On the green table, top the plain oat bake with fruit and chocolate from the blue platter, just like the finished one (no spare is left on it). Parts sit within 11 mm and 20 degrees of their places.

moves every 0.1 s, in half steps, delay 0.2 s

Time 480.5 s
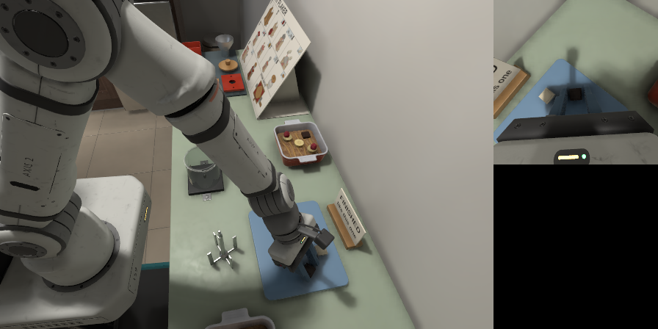C550 R534652299540587471442500419032e462521311

hold
R500498500500500500497
hold
R500500500500500500497
hold
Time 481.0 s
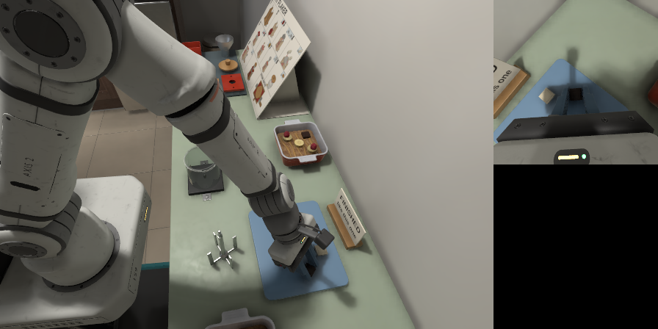C550 R534652299540587471442500419027e462521311

R499500498500500500497
hold
R500500500
hold
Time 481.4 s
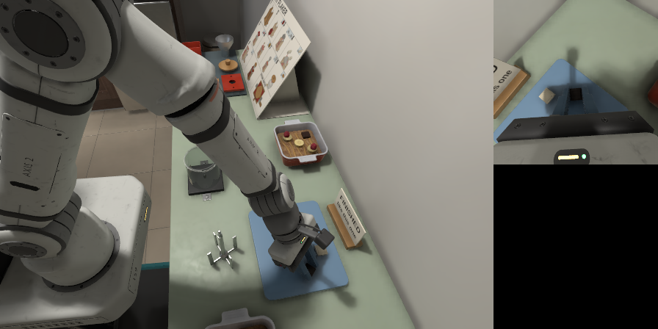C550 R534652299540587471442500419024e462521311

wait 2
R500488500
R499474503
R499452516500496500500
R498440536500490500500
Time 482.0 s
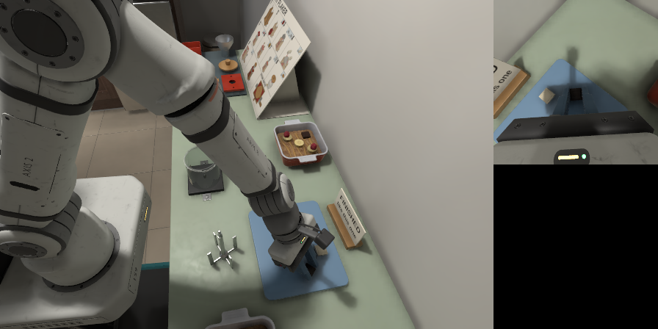C550 R534652299540587471442500419023e461521311

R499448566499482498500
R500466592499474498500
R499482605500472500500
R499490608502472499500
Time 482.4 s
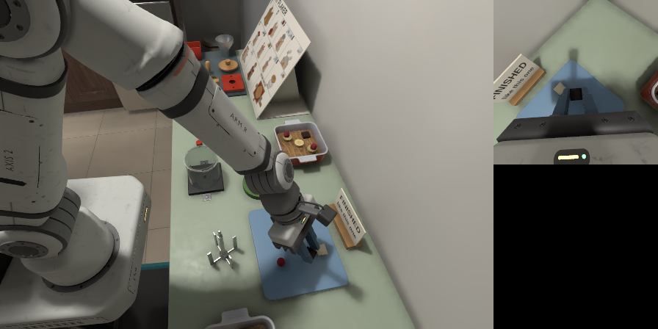C550 R534641307543586474448500414024e452516313

R499496608502472499500
R499498608500472500500
R499496608500472500500
R499494608501472497500
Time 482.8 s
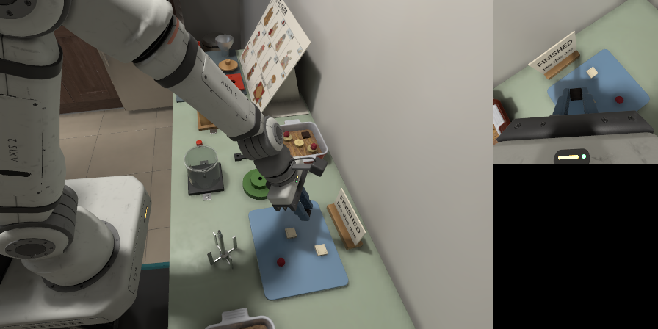C550 R534638333549586484470500405023e449515322

R499496608501472497500
R498498606500474500500
R498496606502474499500
R499496605502474499500
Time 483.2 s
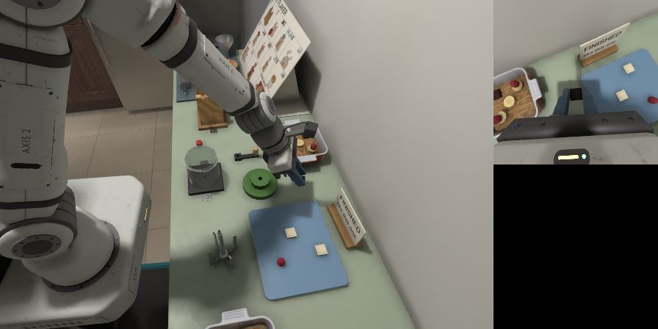C550 R534637357552585494490499400023e449517330

R499502598502478499500
R499506586500482500500
R498508557500488500500
R499508530502492499500
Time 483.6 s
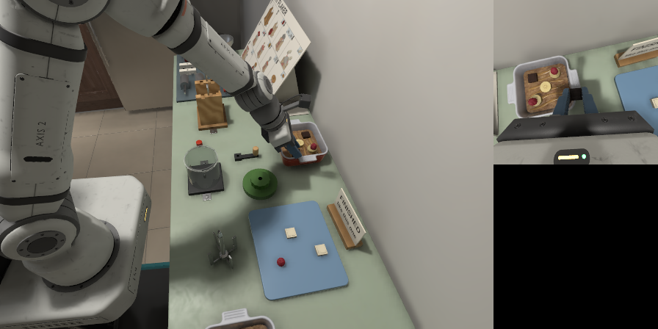C550 R534637376552585503506500400023e450519336

R501506512
R501504504
hold
hold
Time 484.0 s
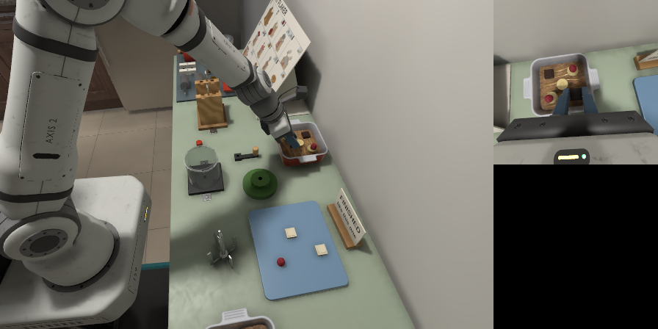C550 R533639385552585506513500401023e451522341

hold
R497506499
R494516499
R497530499
R500536500
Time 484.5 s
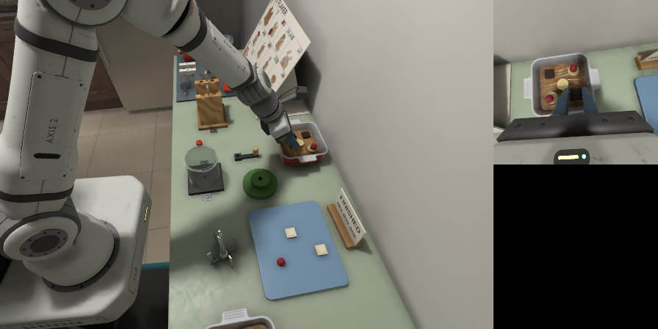C550 R533640385552585507513500401023e451522341

R500532500
R500520500
R499510498
R500504500
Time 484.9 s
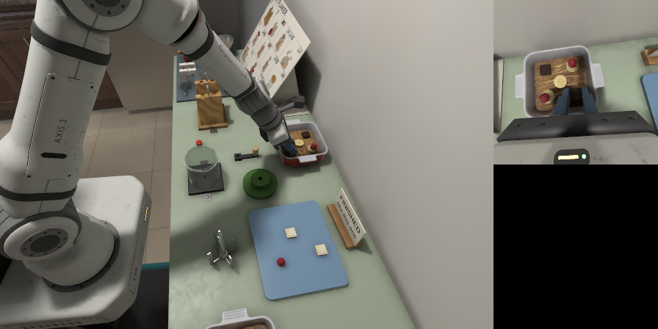C550 R533647385552585507513500401023e455525344

hold
hold
hold
R499500498500500500506
hold
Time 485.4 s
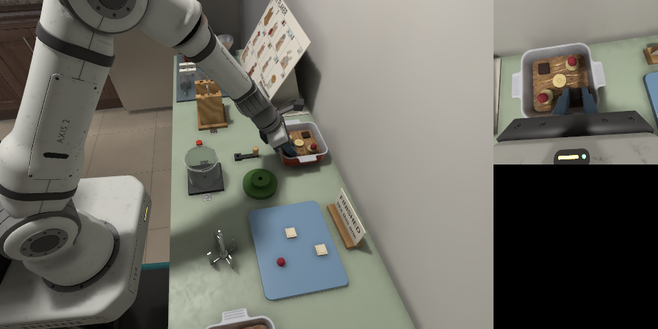C550 R533648385552585507513500401023e455525344

R500500500
hold
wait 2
R500486500
R500470500
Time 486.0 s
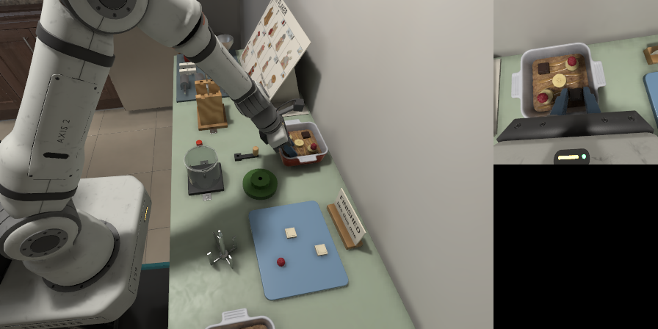C550 R533648385552585507513500401029e455525344

R498446501
R498426501498500501540
R500408507499500503540
R500400514501500502540
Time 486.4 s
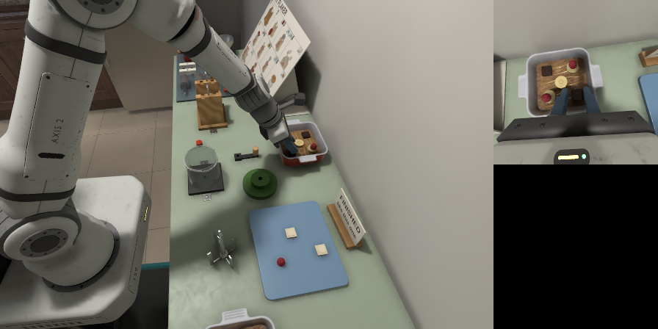C550 R533642385552585507513500401029e452523341

R502404520501498502540
R503414522499498503540
R504438519498500501540
R501464512500500500540
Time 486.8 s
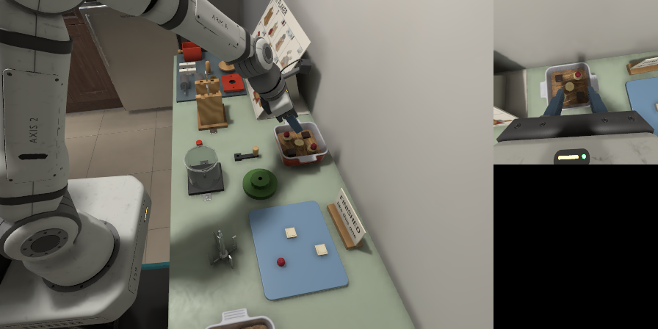C550 R533621388551586507513500401050e444516336

R501484504500500500540
R501494502500500500533
hold
hold
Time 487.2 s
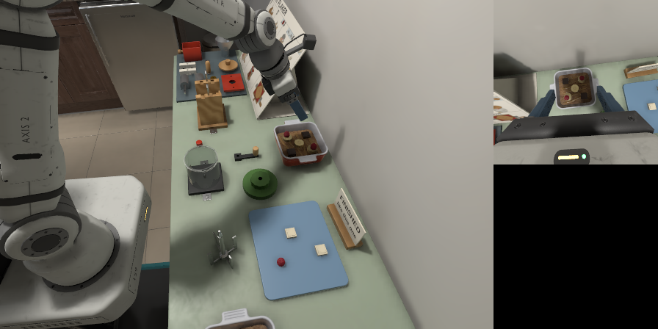C550 R534612391551586507513500401086e441515334

hold
hold
hold
hold
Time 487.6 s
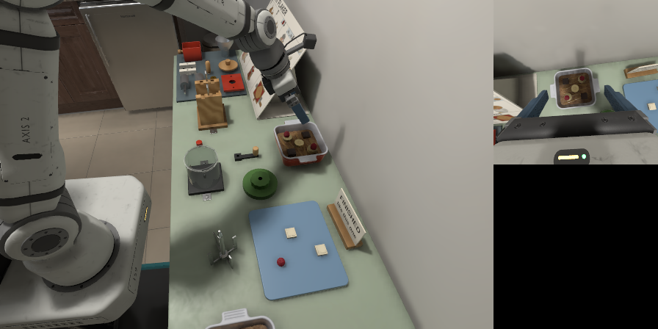C550 R534612391551586507513500401110e441515334

hold
hold
hold
hold
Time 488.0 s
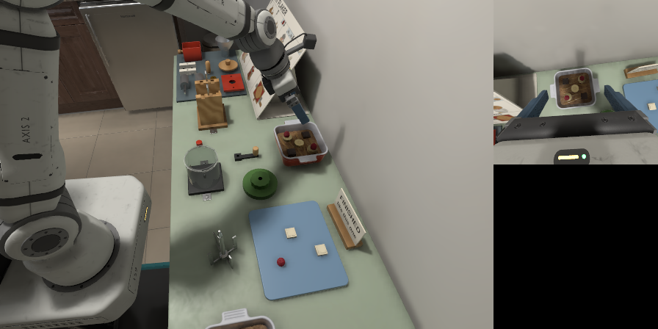C550 R534612391551586507513500401110e441515334

hold
hold
hold
hold
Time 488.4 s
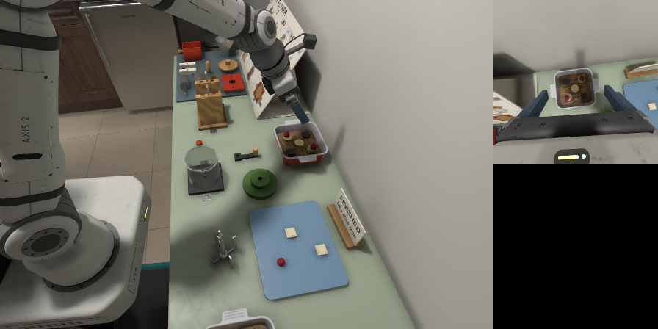C550 R534612391551586507513500401110e441515334

done
